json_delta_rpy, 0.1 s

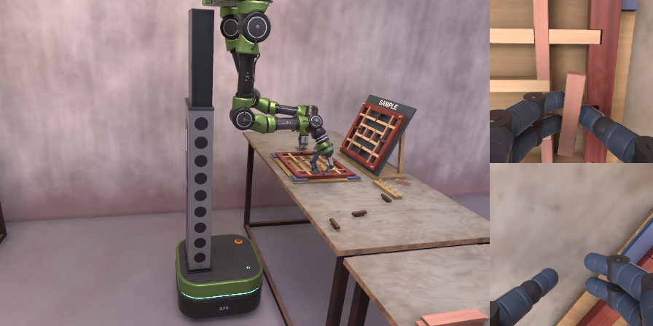R 440 -281 75, 0 -1 -100, -64 77 0, 22, tips 0 -20 145, 12 20 147, -12 19 146. L 501 129 64, -3 5 -100, 9 99 5, 9, tips 0 13 145, 12 -12 147, -12 -13 146. Base. Camera -296 -1723 677, 23 91 -34, 97 -22 5

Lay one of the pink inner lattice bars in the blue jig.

{"right": {"position": {"x": 0.0, "y": -0.3, "z": -0.1}}, "left": {"position": {"x": 2.5, "y": -19.9, "z": -3.3}, "rotation": {"roll": 0.1, "pitch": 0.1, "yaw": 1.0}, "grip": 0.00}}
